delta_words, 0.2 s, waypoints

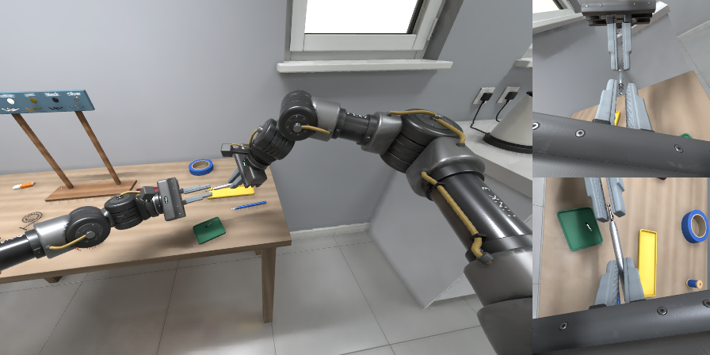R -99 353 463, -57 78 25, -34 -50 80, 9. L -173 363 437, 92 0 39, 27 71 -65, 13. Camera 516, 0 58 81, 100 0 0

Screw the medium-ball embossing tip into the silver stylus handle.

R right 0 close 9 L up 1 tipnear 29 tipright 12
